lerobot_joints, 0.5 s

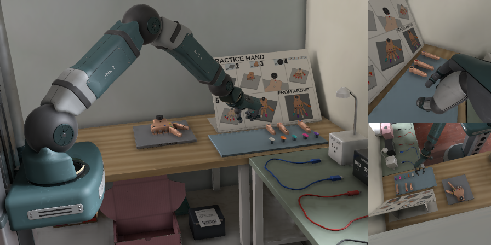R joints -35 49 84 -1 46, 642 445 95, 2 54 -84, 100 -1 1, 14, tips 15 27 124, 16 68 126, 6 44 74. Torso joints 568. Base. Camera 216 -954 591, 14 94 -32, 98 -17 -6
{"j1.pos": -34.7, "j2.pos": 49.0, "j3.pos": 84.1, "j4.pos": -1.5, "j5.pos": 46.3, "grip.pos": 15, "thumb_x.pos": 15.0, "thumb_y.pos": 26.6, "thumb_z.pos": 124.4, "index_x.pos": 15.5, "index_y.pos": 67.6, "index_z.pos": 125.7, "middle_x.pos": 5.8, "middle_y.pos": 43.8, "middle_z.pos": 74.1, "t1.pos": 567.9, "forward.pos": 0.0, "left.pos": 0.0, "turn_left.pos": 0.0}

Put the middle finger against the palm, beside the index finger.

{"j1.pos": -34.6, "j2.pos": 49.4, "j3.pos": 83.5, "j4.pos": -1.3, "j5.pos": 46.2, "grip.pos": 15, "thumb_x.pos": 15.0, "thumb_y.pos": 27.6, "thumb_z.pos": 124.4, "index_x.pos": 15.1, "index_y.pos": 68.0, "index_z.pos": 126.1, "middle_x.pos": 5.7, "middle_y.pos": 43.7, "middle_z.pos": 74.2, "t1.pos": 567.9, "forward.pos": 24.6, "left.pos": -0.1, "turn_left.pos": -0.3}
